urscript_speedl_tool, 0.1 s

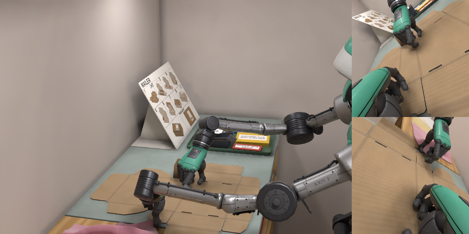R 53 738 1514, -1 100 1, -59 0 -81, 26, tips 16 18 106, 16 75 107, 6 43 74, -10 40 66, -21 39 60. L -55 733 1319, 1 98 20, -10 20 -98, 29, tips 16 -16 107, 16 -76 108, 6 -44 74, -10 -40 66, -22 -39 59. Base. Camera 736, 0 31 95, 100 1 0

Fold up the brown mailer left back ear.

speedl(in_tool([0.000, 0.000, 0.000, 0.00, 0.00, 0.00]), a=5) # right
rq_move(181) # right
set_thumb([0.000, 0.000, 0.000]) # right
set_index([0.000, 0.000, 0.000]) # right
set_middle([0.000, 0.000, 0.000]) # right
set_ring([0.000, 0.000, 0.000]) # right
set_little([0.000, 0.000, 0.000]) # right
speedl(in_tool([-0.004, 0.002, -0.025, 0.00, 0.00, 0.00]), a=5) # left
rq_move(185) # left
set_thumb([0.000, 0.000, 0.000]) # left
set_index([0.000, 0.000, 0.000]) # left
set_middle([0.000, 0.000, 0.000]) # left
set_ring([0.000, 0.000, 0.000]) # left
set_little([0.000, 0.000, 0.000]) # left
set_base([0.000, 0.000, 0.00])
